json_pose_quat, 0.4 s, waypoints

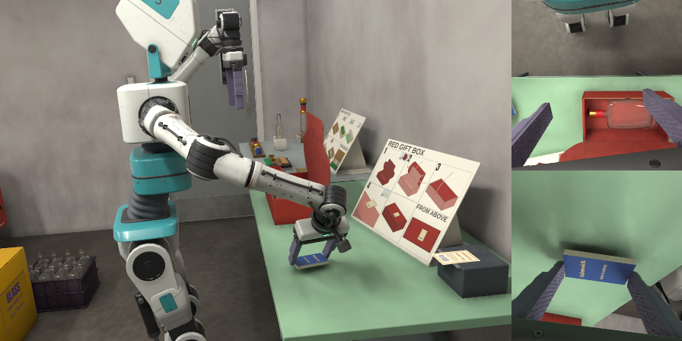R 407 -437 32, -4 61 -79, -100 -7 0, 89. L 303 -34 421, 0 0 -100, 0 100 0, 128. Base. Camera 54 -1516 565, 19 95 -24, 97 -21 -6
{"right": {"position": [0.407, -0.437, 0.032], "rotation": [0.222, -0.690, 0.647, 0.238], "gripper": 0.089}, "left": {"position": [0.303, -0.034, 0.421], "rotation": [0.000, 0.000, -1.000, 0.001], "gripper": 0.128}, "base": [0.000, 0.000, 0.000]}

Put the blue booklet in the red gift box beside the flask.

{"right": {"position": [0.407, -0.438, 0.067], "gripper": 0.081}, "left": {"position": [0.303, -0.033, 0.421]}}
